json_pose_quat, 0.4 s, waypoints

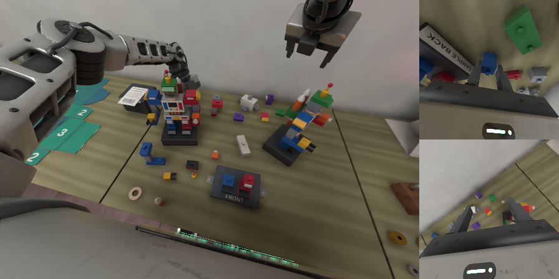R 560 -154 274, 55 -28 -79, -46 -89 0, 79. L 557 176 38, -19 -35 -92, 88 -48 0, 31. Base. Head 12 54. Camera 112 15 454, 58 12 -81, 21 -98 0
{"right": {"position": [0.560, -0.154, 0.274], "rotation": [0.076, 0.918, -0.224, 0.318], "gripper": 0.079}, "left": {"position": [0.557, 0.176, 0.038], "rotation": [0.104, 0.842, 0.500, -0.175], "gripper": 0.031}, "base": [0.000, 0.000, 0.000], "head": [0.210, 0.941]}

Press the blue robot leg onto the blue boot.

{"left": {"position": [0.550, 0.169, 0.109], "rotation": [0.063, 0.898, 0.414, -0.139], "gripper": 0.000}}
